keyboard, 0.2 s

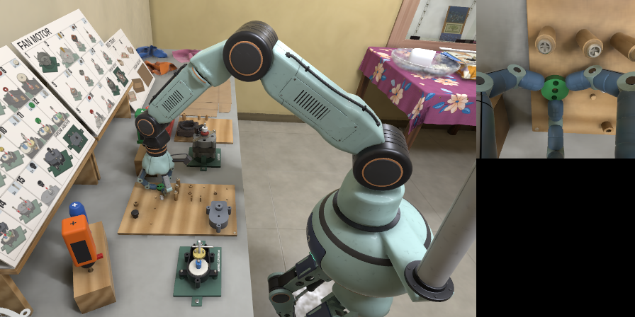R -200 672 709, 0 100 0, -39 0 -92, 26, tips 0 -22 132, 18 10 132, -18 10 132. Base. Camera 671, 5 60 80, 100 -8 0

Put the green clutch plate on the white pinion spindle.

> r6 x16
